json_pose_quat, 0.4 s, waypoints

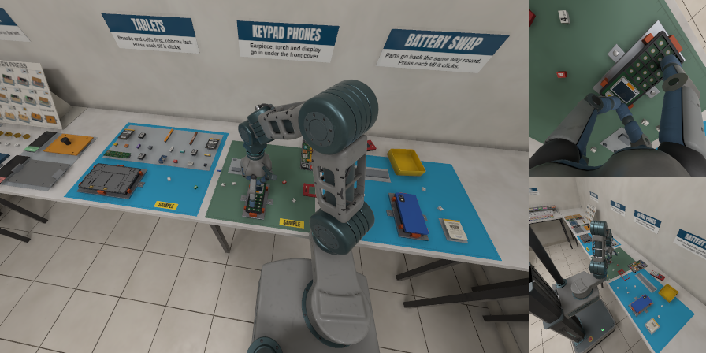R 454 248 49, 0 0 -100, 5 100 0, 0, tips 0 -6 157, 99 0 155, 0 9 158, -102 0 154. Base. Camera 13 171 693, 59 6 -81, 11 -99 0
{"arm": {"position": [0.454, 0.248, 0.049], "rotation": [0.000, 0.024, 1.000, 0.000], "gripper": 0.000, "thumb": [0.000, -0.006, 0.157], "index": [0.099, 0.000, 0.155], "middle": [0.000, 0.009, 0.158], "ring": [-0.102, 0.000, 0.154]}, "base": [0.000, 0.000, 0.000]}

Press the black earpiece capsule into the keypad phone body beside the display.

{"arm": {"position": [0.454, 0.248, 0.050], "gripper": 0.010, "thumb": [0.000, -0.015, 0.157], "index": [0.124, 0.000, 0.138], "middle": [0.000, 0.014, 0.157], "ring": [-0.124, 0.000, 0.138]}}
